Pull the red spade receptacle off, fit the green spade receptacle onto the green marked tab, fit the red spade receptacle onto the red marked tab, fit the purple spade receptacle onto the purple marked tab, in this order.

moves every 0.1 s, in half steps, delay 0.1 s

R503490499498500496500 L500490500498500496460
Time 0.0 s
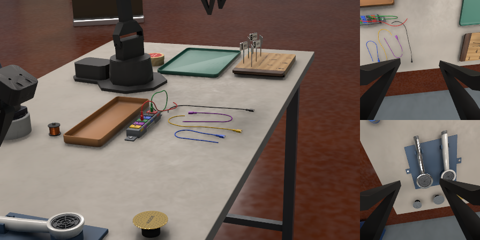C520 R424592445499600500546500589066 L520576641499600501546500589066

L495490497498500496460
L485492493495500492460
L464502478495500490465
L441514459492500486500
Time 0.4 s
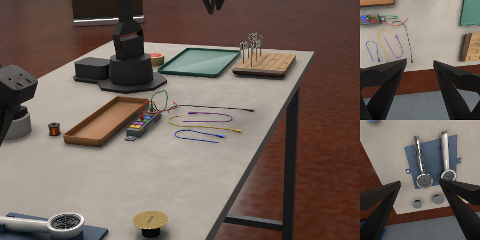C520 R424592445499600500546500589066 L520577641500600501546499589041

L416526438488498481500
L399538423486498477500
L390544415484496473500
L387548413483496471500
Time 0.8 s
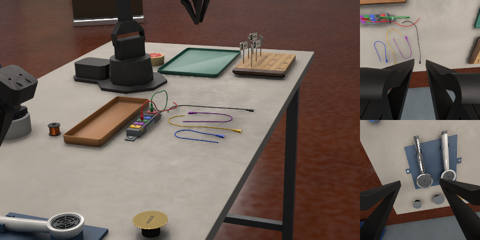C520 R424592445499600500546500589066 L507583631508600497543499590019

L389556413484498469500
L390566411487498468500
L393570408488498469500
L395576407488498469500
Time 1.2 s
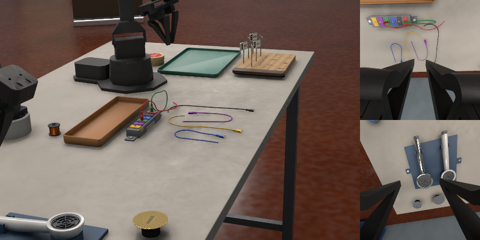C520 R424592445499600500546500589066 L489593617524597491538499592019

L402576411487498468500
L412578417485498467500
L430578431487498471500
L452576444490500475500
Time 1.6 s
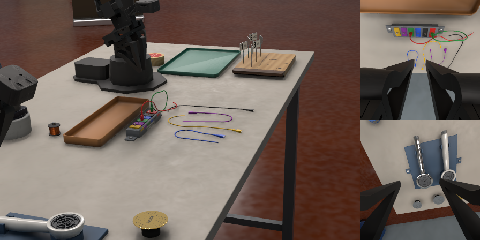C520 R424592445499600500546500589066 L473606603540590486534500594019

L475564461
L490546475
L498526487
L500510493498502496500
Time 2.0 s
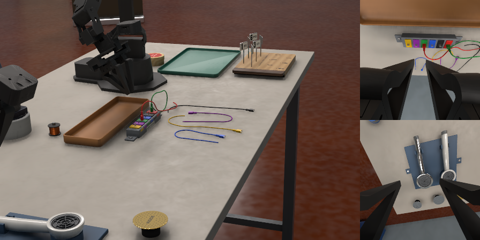C520 R424592445499600500546500589066 L468616597548586484534499594019

hold
hold
L498498499
L502508504499498502500
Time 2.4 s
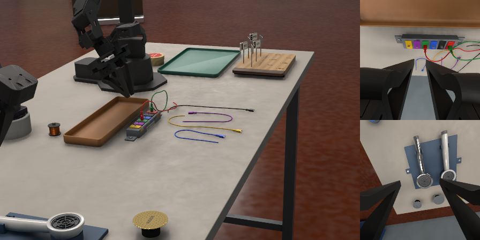C520 R424592445499600500546500589066 L468618597549586483534499594019

L506518509501494506500
L515536509502492508500
L525550509502490508500
L531554503
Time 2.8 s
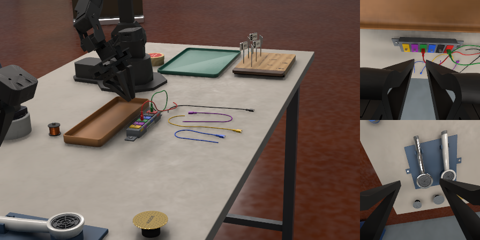C520 R424592445499600500546500589066 L469621598547587485532499595019

L531550496
L529540492
L524532491
L519522493
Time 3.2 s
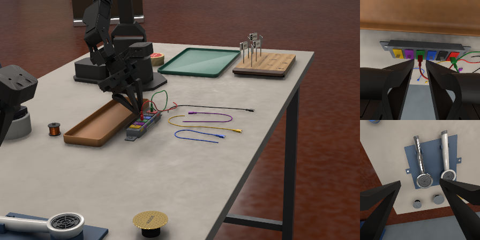C520 R424592445499600500546500589066 L474630598545588487529499596019

hold
L508504495
hold
hold
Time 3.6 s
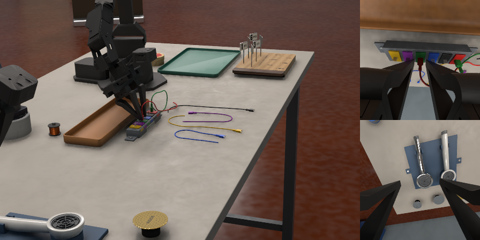C520 R424592445499600500546500589066 L475632597545588487529499596019

hold
L504496498498500499481
hold
hold
hold
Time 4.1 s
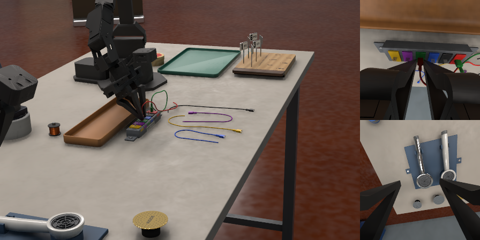C520 R424592445499600500546500589066 L475632597546588487529499596009

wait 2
L501478487494500499500
L501462479489500498500
L502452473485500498500
L502446471
L503442469
L503440469
L503440469484502495500
